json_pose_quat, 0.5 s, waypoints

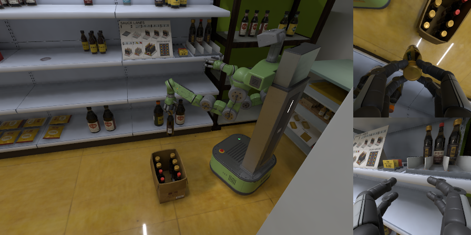R 554 -15 913, 100 -3 0, -3 -100 0, 64, tips 19 -40 146, 18 40 147, -18 40 147, -18 -40 147. L 522 410 578, 0 0 -100, -1 100 0, 14, tips 20 15 145, 18 -16 145, -18 -15 145, -18 17 145. Base. Camera -497 1189 1489, 61 -51 -60, -62 -78 3
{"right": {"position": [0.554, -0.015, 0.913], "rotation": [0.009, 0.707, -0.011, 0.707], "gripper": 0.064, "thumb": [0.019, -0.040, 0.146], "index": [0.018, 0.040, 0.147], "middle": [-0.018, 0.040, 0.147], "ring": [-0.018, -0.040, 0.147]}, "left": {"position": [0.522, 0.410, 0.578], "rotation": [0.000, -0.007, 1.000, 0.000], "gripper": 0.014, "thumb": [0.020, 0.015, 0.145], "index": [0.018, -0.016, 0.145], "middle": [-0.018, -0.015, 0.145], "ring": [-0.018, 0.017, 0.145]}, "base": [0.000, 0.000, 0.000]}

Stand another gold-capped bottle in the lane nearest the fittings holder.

{"right": {"position": [0.549, 0.058, 0.805], "rotation": [-0.045, 0.707, 0.043, 0.705]}, "left": {"position": [0.601, 0.314, 0.599], "rotation": [0.001, -0.061, 0.998, -0.003], "gripper": 0.000, "thumb": [0.017, -0.015, 0.128], "index": [0.020, 0.027, 0.114], "middle": [-0.016, 0.027, 0.115], "ring": [-0.016, -0.026, 0.116]}}
